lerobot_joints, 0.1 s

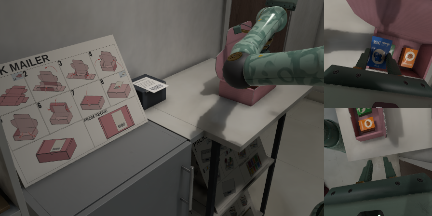R joints 84 55 -53 80 144 -130 -18, 541 -350 206, 0 36 -93, 100 1 0, 29. L joints 79 3 -73 94 97 -132 129, 502 -39 110, 34 2 -94, 3 -100 -1, 43. Torso joints 280. Base. Camera 33 927 542, 58 -65 -49, -75 -66 -1
{"right_j1.pos": 83.8, "right_j2.pos": 55.3, "right_j3.pos": -52.5, "right_j4.pos": 79.6, "right_j5.pos": 143.8, "right_j6.pos": -130.4, "right_j7.pos": -18.4, "right_grip.pos": 26, "left_j1.pos": 78.8, "left_j2.pos": 3.3, "left_j3.pos": -72.6, "left_j4.pos": 94.1, "left_j5.pos": 97.1, "left_j6.pos": -132.2, "left_j7.pos": 129.0, "left_grip.pos": 39, "t1.pos": 279.8, "forward.pos": 0.0, "left.pos": 0.0, "turn_left.pos": 0.0}

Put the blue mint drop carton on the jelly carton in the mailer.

{"right_j1.pos": 84.0, "right_j2.pos": 55.3, "right_j3.pos": -52.6, "right_j4.pos": 79.7, "right_j5.pos": 144.0, "right_j6.pos": -130.5, "right_j7.pos": -18.2, "right_grip.pos": 26, "left_j1.pos": 75.6, "left_j2.pos": -3.2, "left_j3.pos": -73.6, "left_j4.pos": 86.2, "left_j5.pos": 88.6, "left_j6.pos": -127.0, "left_j7.pos": 124.2, "left_grip.pos": 38, "t1.pos": 278.6, "forward.pos": 0.1, "left.pos": 0.2, "turn_left.pos": 0.0}
